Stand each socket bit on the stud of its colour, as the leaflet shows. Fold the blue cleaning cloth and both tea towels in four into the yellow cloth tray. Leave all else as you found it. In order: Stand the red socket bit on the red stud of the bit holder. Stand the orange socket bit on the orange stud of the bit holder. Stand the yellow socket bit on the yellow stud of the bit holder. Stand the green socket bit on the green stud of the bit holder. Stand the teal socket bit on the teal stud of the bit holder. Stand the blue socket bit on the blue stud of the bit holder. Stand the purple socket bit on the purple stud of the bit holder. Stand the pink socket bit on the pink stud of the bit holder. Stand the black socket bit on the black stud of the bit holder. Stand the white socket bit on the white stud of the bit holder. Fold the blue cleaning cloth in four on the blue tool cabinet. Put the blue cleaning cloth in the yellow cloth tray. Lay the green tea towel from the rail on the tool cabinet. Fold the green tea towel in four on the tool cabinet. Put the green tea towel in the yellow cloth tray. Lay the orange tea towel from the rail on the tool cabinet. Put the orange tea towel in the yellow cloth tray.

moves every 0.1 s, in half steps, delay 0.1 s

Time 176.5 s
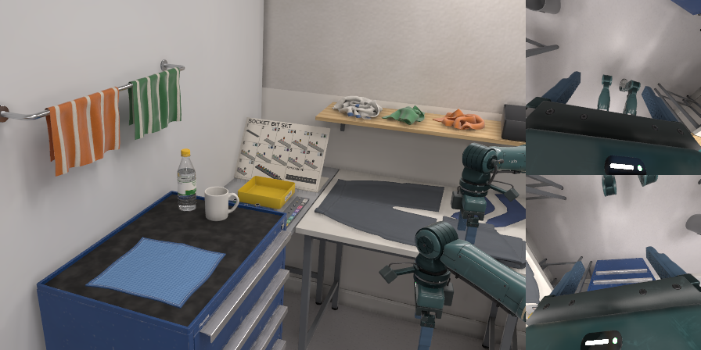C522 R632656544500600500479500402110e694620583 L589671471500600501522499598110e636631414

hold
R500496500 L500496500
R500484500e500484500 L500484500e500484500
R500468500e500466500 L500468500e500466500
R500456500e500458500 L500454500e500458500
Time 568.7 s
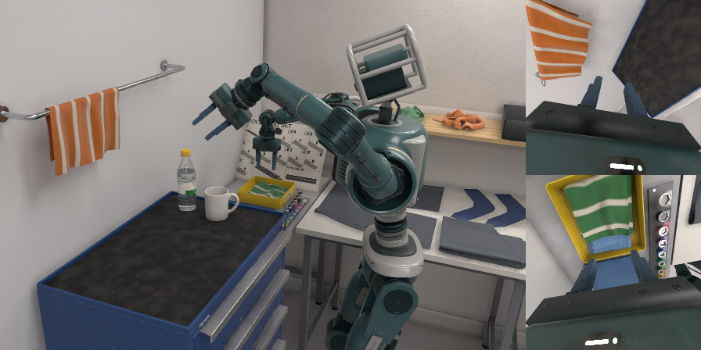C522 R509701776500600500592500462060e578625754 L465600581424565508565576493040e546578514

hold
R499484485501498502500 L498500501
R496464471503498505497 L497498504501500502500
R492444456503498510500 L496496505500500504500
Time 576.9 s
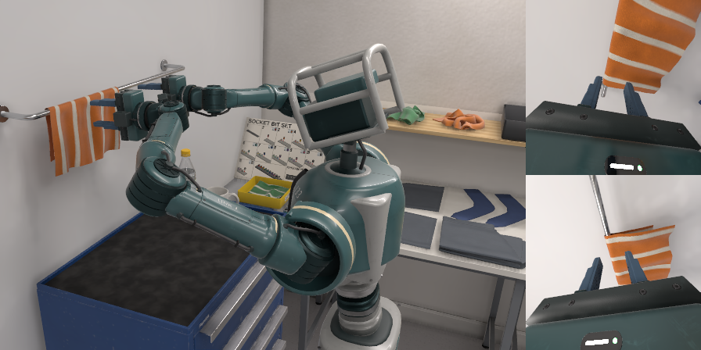C522 R423583601407507536507600498041e526591633 L405582556407507536507600498040e460589462

hold
hold
hold
hold
hold
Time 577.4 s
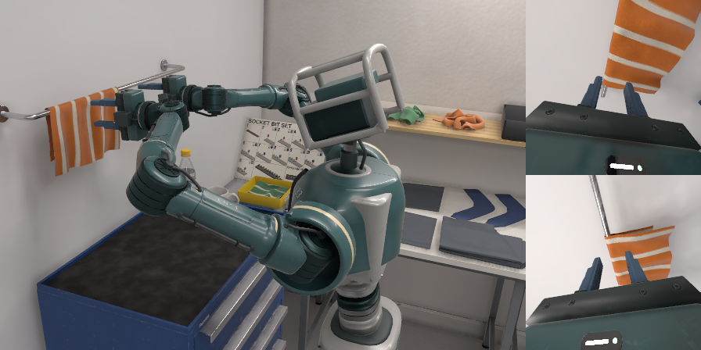C522 R423583601407507536507600498041e526591633 L405582557407507536507600498040e460589462

R489500501 L489500501
R479500502 L479500502e491516505
R466502505 L465502503e489518506
R457504505501500502500 L456504503501500502500e492514506
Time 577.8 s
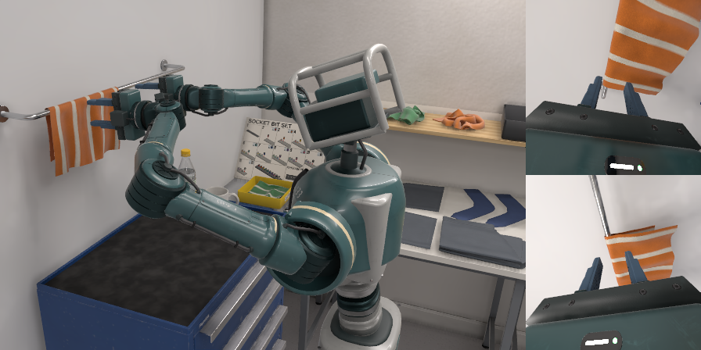C522 R420583601407507537507600498041e525591632 L402582557407507537507600498040e459590463

R454502507 L454502504
R454502507501500502500 L455502506499502503500
R456500508 L456500508
R457500509 L456502510
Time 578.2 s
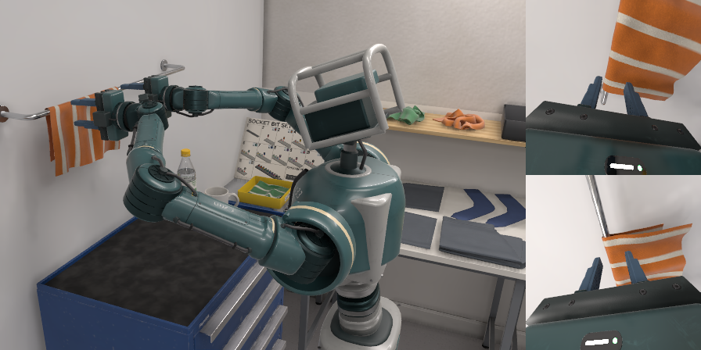C522 R409583603407506537506600498041e520593628 L392583558407506537505600498040e457593465

R457500512e480502479 L457500512
R458500516e480502479 L460500515
R467498511499500503500e482504483 L468500513
R477498508 L477500508
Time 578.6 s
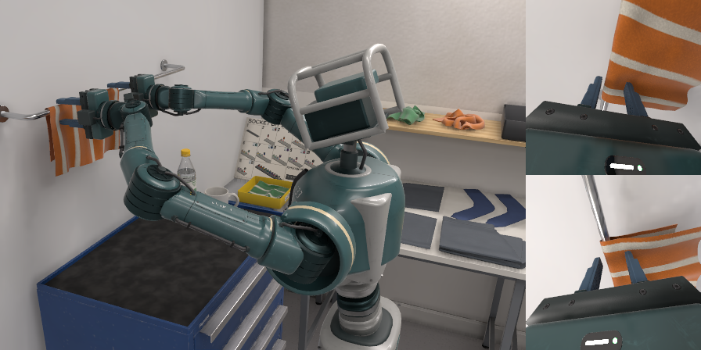C522 R400583606407506537505600498041e515594624 L382582561407506537505600498040e456595470

R489498506 L488500504
R496500502
hold
hold
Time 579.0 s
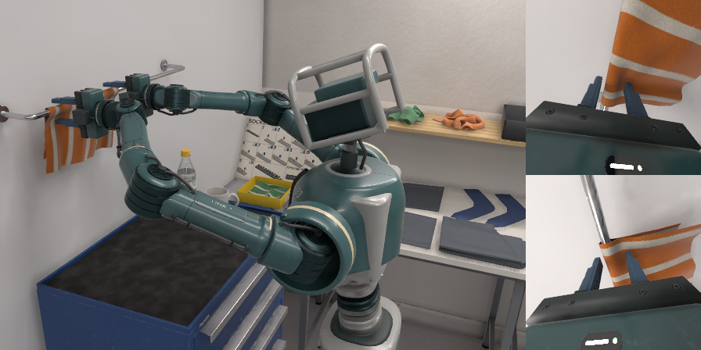C522 R398583607407505537505600498041e513595622 L380582562407506537505600498040e456596472

hold
hold
hold
hold
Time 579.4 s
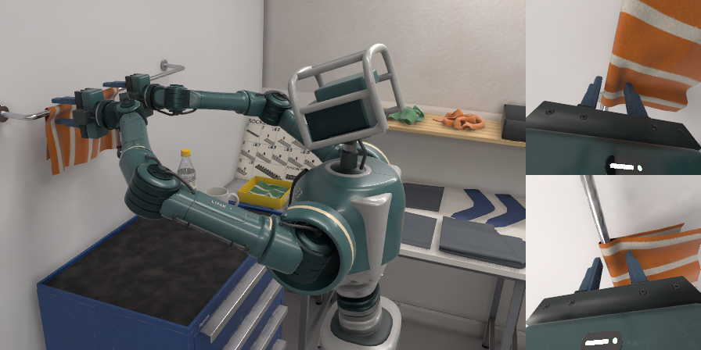C522 R398583606407505537505600498041e513595622 L380582562407505537505600498040e456596472

hold
hold
hold
hold
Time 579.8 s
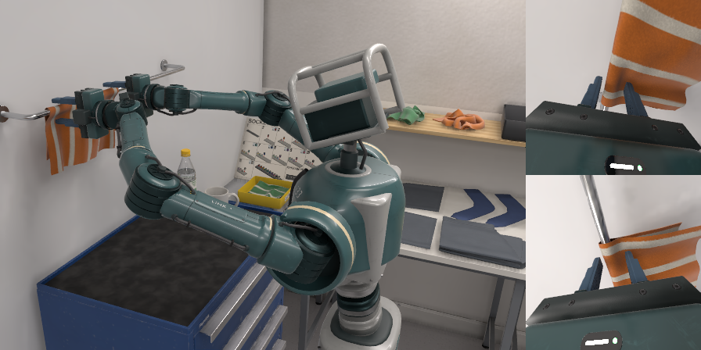C522 R398583607407505537505600498041e513595622 L380582562407505537505600498040e456596472

hold
hold
R500498500500500500497 L500498500500500500497
L498496501
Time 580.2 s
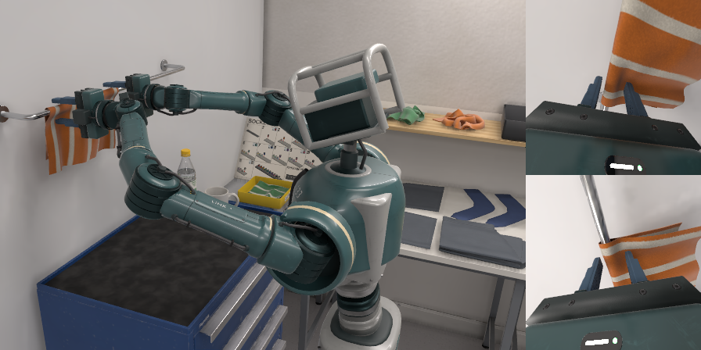C522 R398583607407505537505600498041e513595622 L380582561407505537505600498040e456596472

R500496500500500500497 L500496500500500500497
R500496500 L501496502
R500496500500500500497 L500496500500500500497
R500496500
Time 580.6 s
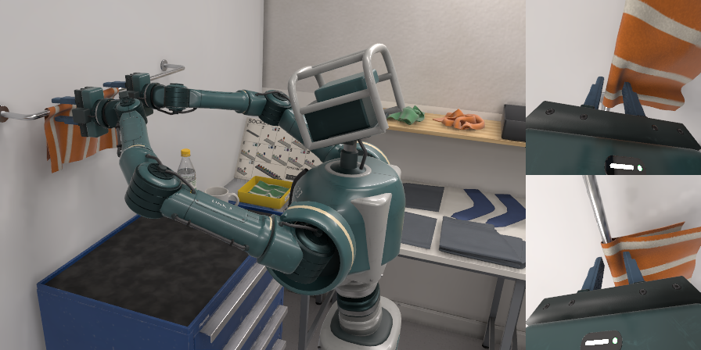C522 R398582607407505537505600498032e513595622 L380581562407505537505600498031e456595472

R500498500500500500497 L500500500500500500497
hold
R500500500500500500497 L500500500500500500497
hold
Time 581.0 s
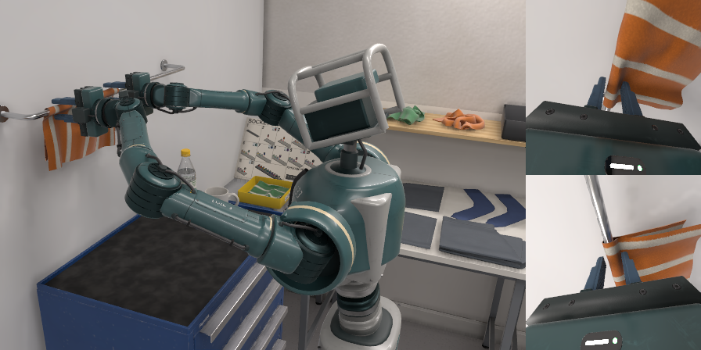C522 R398582607407505537505600498026e513595622 L380581562407505537505600498025e456595472

R502500499500500500497 L502500499500500500497
R504500498 L504500498
R504500498500500500497 L505498497500500500497
R504500498
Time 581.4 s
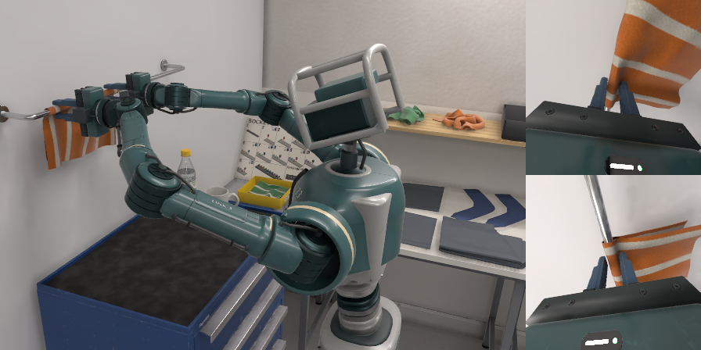C522 R398582606407505537505600498020e513594622 L381581561407505537505600498019e456595472

R505498497500500500497 L504500498500500500497
R506498499 L504502498
R506498499500500500497 L506500499500500500497
L506500499e504492495
